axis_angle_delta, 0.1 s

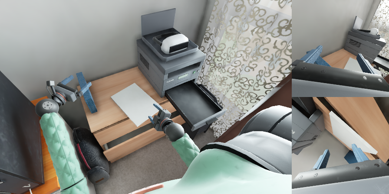R 529 -298 81, 93 2 -37, -32 55 -77, 71. L 787 11 245, 61 -79 -7, -79 -61 -2, 110. Camera 123 -38 800, 56 -29 -77, -46 -89 0

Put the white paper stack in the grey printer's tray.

right position: -1.5 -0.3 -0.8; rotation: -0.71 -0.57 0.42 9.5; gripper: 6.8
left position: 0.0 0.0 0.0; rotation: -0.72 -0.66 0.20 0.1
